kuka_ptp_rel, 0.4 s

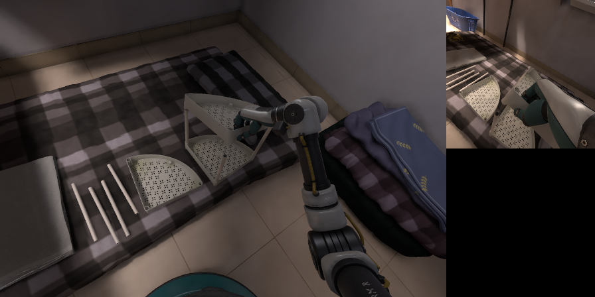R joints 47 26 102 59 -84 -14, 620 -242 489, -9 30 -95, 85 52 8, 0, tips 16 40 124, 21 52 126, 3 50 124, -12 48 121, -27 48 109. Torso joints 13. Base. Head -17 32. Camera 315 -29 1018, 44 -25 -86, -26 -96 15

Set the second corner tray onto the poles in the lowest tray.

PTP_REL {A1 -0.06, A2 0.20, A3 -0.18, A4 0.65, A5 -0.45, A6 -1.11}
